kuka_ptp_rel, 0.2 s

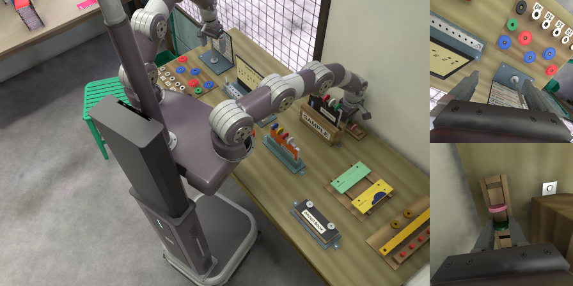R joints 20 85 5 44 0 42 -93, 576 -377 28, 5 -2 -100, -96 29 -6, 32. L joints 9 45 17 77 0 40 -9, 527 265 188, 0 0 -100, 0 100 0, 94. Torso joints 817. Base. Camera -425 -610 1239, 41 42 -81, 60 -79 -11

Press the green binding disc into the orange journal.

R: PTP_REL {A1 0.00, A2 -0.85, A3 0.21, A4 0.66, A5 0.00, A6 -0.03, A7 0.00}
R: GRIP(0.0)
